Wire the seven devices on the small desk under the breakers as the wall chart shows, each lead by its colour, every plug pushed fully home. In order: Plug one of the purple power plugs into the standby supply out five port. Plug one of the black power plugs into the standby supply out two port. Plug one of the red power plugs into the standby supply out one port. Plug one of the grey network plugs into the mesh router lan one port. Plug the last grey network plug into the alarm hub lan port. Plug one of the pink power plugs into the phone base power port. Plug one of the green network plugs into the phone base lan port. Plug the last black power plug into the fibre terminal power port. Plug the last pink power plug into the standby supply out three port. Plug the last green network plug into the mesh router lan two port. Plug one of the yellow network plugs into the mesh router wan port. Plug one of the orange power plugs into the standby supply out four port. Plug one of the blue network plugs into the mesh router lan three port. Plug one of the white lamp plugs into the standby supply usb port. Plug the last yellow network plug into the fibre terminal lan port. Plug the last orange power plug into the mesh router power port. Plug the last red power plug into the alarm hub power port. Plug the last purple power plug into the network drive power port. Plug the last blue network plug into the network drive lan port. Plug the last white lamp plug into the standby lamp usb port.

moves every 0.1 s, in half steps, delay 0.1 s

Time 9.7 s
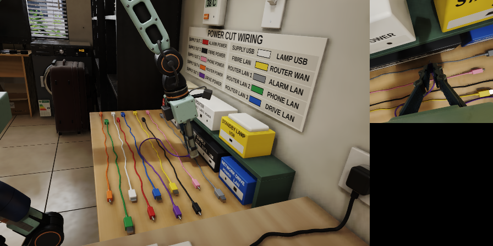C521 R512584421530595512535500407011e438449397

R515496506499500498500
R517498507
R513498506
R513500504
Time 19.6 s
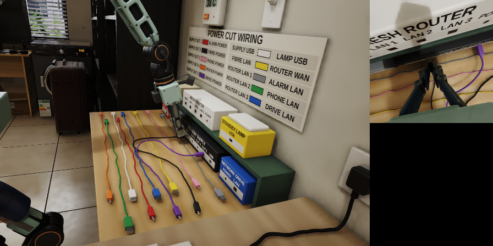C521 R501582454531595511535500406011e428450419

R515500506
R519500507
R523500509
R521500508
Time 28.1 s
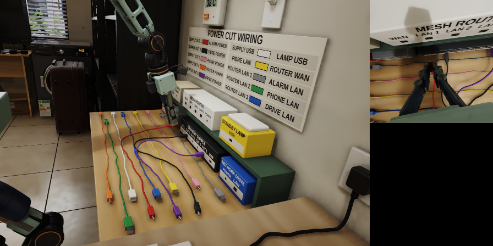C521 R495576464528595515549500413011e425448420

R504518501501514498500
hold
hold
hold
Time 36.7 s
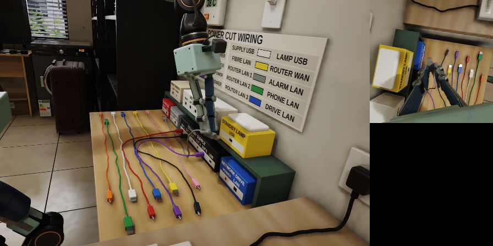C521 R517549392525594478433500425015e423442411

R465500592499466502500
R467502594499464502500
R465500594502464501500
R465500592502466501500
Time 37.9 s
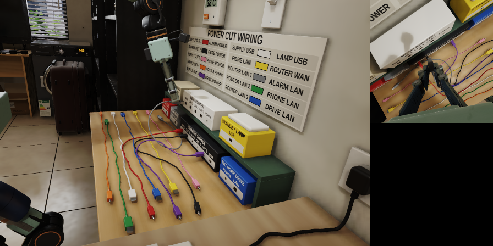C521 R495549451533594501505499400015e406436416

R523536557502464501500
R532536534502470501500
R529528517502478501500
R515514506500488500500
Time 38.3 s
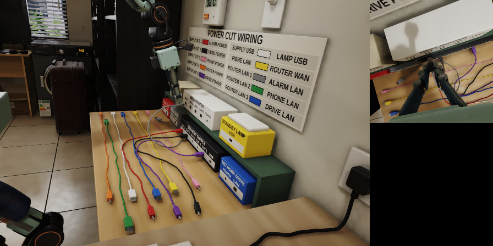C521 R499557464530595510532500405015e414441420

hold
R501500498501500498500
R501500498
hold
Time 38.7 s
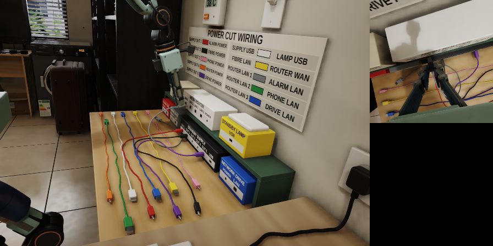C521 R500558465531595511535500406015e417442419

hold
R504500501
R510500503
R512500503
R513500504
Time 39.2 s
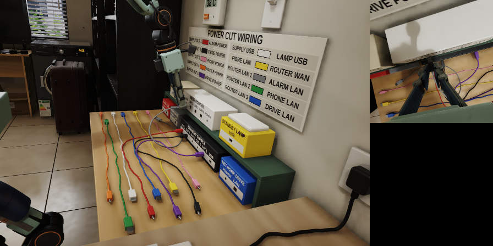C521 R501558465531595511535500406015e417443420

R517500507
R521500508
R525500507
R523500507501500498500
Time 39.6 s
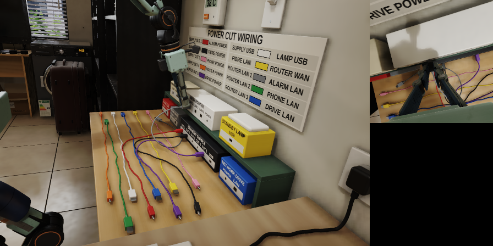C521 R504558466530595511535500406015e420445420

R521500506
R513500504
R506500502
R497500497
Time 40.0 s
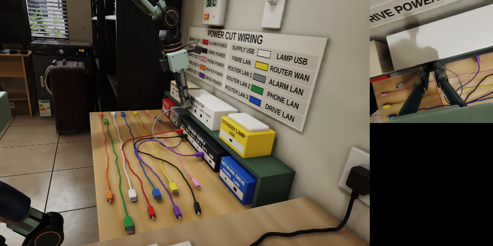C521 R505558467529595510536500407015e421446421

hold
R497498497
hold
hold
R497498497500500500515
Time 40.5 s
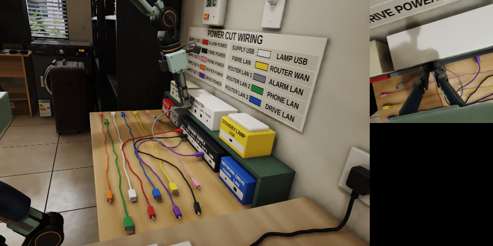C521 R505559467531594511536500407015e420445420

R497498497500500500509
hold
hold
R498496499
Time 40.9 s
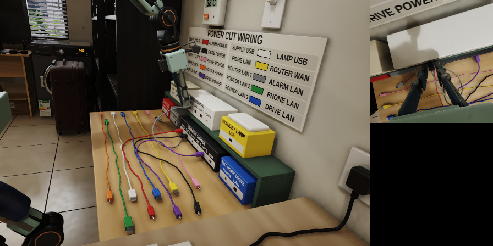C521 R505558466531594512536500407024e420444420

R490486497500498500500
R482476497500488500500
R477468500498474499500
R476466505499468498500
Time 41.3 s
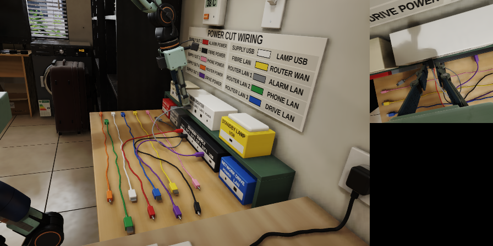C521 R502555466530594513539500408024e418442418

R470472518501464498500
R471480529500464500500
R474488534498464499500
R476492539498464499500
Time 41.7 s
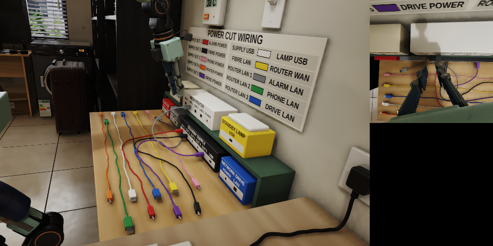C521 R496549469527594520562499421024e416438412

R478496540500464500500
R480500542501464498500
R482502543501464498500
R480502542500464500500
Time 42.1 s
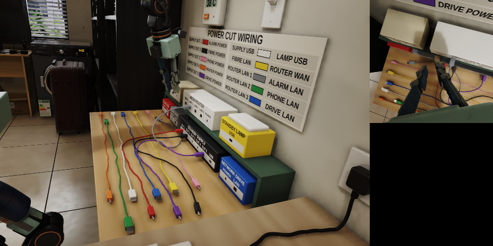C521 R492548478522594526581497442024e418439410

R482502541500464500500
R480502542501464498500
R482504543501464498500
R480506542501464498500
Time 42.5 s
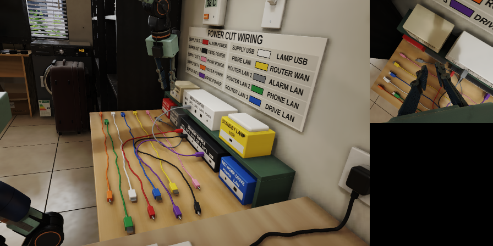C521 R487549487515594531594496466024e422441411

R483512539501464498500e519520514
R483520537501464498500
R484528533500464500500
R488534526501464498500
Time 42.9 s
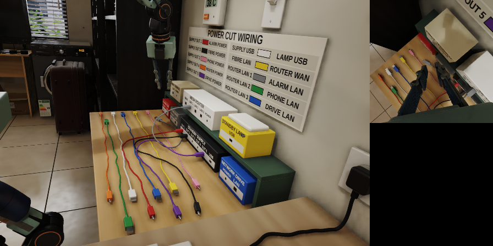C521 R483551496507594534600495494024e427446414

R491540518501464498500
R492542512501464498500
R498544506501464498500
R499546502501464498500
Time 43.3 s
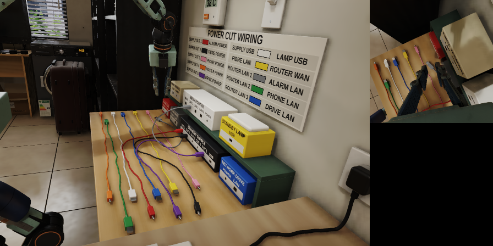C521 R481560501499594534597494522024e434453415

R500546500501464498500
R500542500501466498500
R498540499499464498500
R498534499499468498500
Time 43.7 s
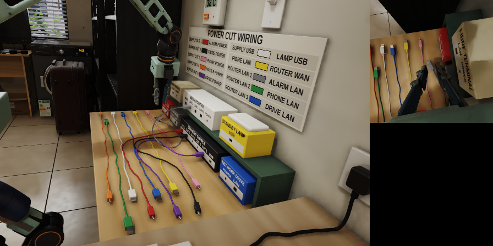C521 R481569501491594533589493545024e442462416

R498526499500474500500
R500514500500482500500
R500506500
hold
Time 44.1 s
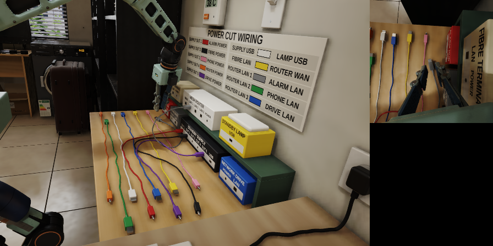C521 R481576501485594529576493564024e446469417

hold
hold
R500516500499502502500
R501532498
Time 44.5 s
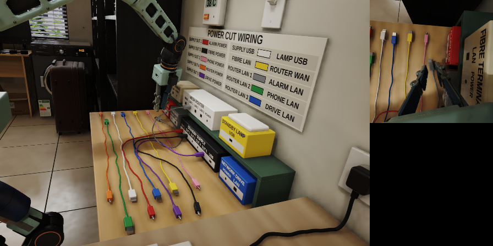C521 R481576501485594529576492565024e446469417

R498540499499502502500
R498536499
R500528500
R500520500
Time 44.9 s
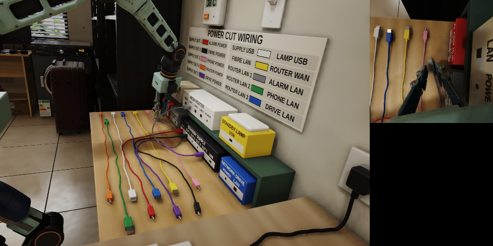C521 R480584501484594529577494564024e448473418

hold
R500502500
R501500498500500500476
hold
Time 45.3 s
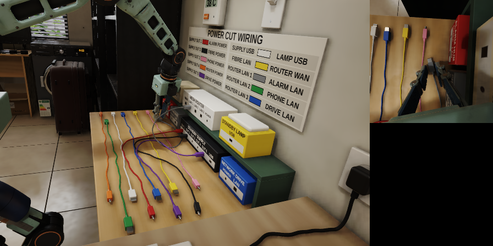C521 R480586501484594529577494564024e448475419

R500500500
hold
hold
hold
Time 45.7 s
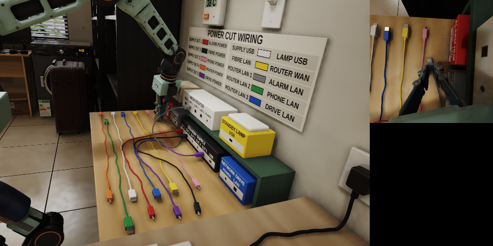C521 R480586501484594529577494564015e448475419

hold
hold
R498486499
R496472499500504500500
R492460498500518500500
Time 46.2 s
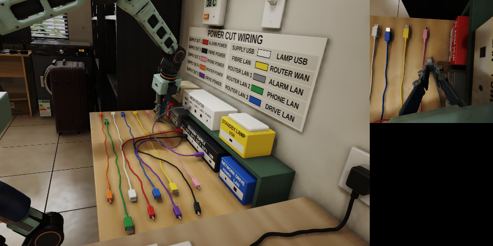C521 R480584501484594529577494563015e448474418

R493456496499530502500
R491450495499536502500
R490450497499536502500
R492450498499536502500
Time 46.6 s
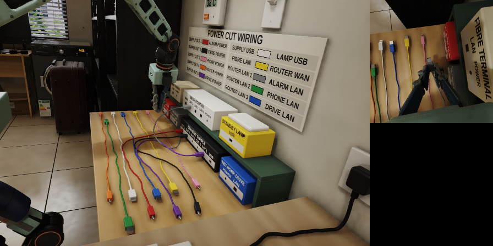C521 R478574500490594532590494544015e443464416

R493452496499536502500
R492450498499536502500
R492452498499534502500
R492452500499534502500
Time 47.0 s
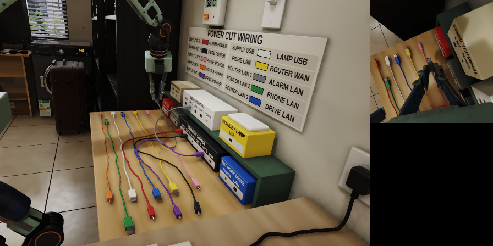C521 R477563499499594534598495518015e434453415

R491452504499536502500
R491454510499536502500
R492458521500536500500
R493472533500534500500
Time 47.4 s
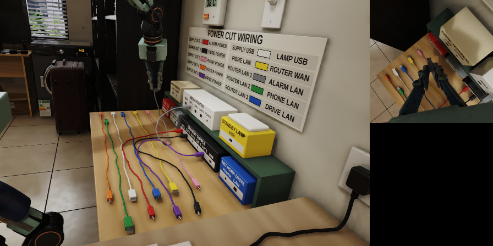C521 R475552501507594533599496490015e424445416

R494490542500536500500
R499514539499536502500
R501530534502536501500
R504540524502536501500
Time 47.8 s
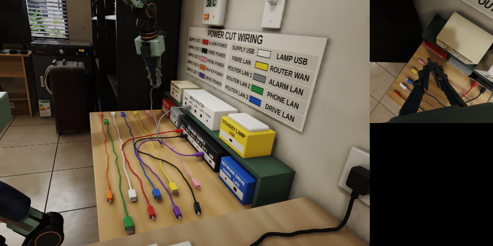C521 R474552509514594530593497464015e418446424

R504546516500536500500
R506548508500536500500
R505550504500536500500
R506548502500536500500
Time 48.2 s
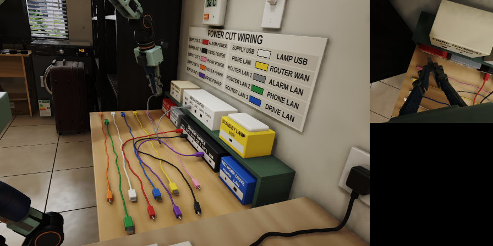C521 R475561512521594526582498442015e414451433

R506550502500536500500
R506550502502536501500
R504548501502536501500
R504544499499536502500
